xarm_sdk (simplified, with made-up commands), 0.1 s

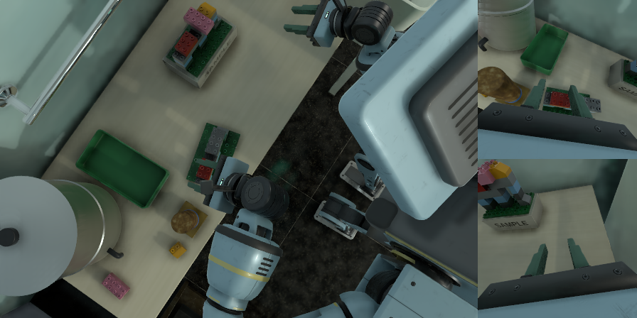R 549 -187 81, 80 15 -58, 18 -98 0, 41. L 518 267 139, 71 18 -68, 23 -97 0, 46. Base. Camera 409 249 1014, 6 -7 -100, -83 -56 -1
right.set_servo_cartesian([548.8, -186.7, 80.7, 179.6, -54.2, 10.8])
right.set_gripper_position(313)
left.set_servo_cartesian([518.4, 267.4, 138.6, -179.6, -47.4, 13.3])
left.set_gripper_position(352)
base.move(0.0, 0.0, 0.0)

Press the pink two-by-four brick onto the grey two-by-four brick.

right.set_servo_cartesian([548.7, -186.6, 80.8, 179.6, -54.2, 10.9])
left.set_servo_cartesian([521.1, 300.6, 175.1, -179.6, -47.4, 11.5])
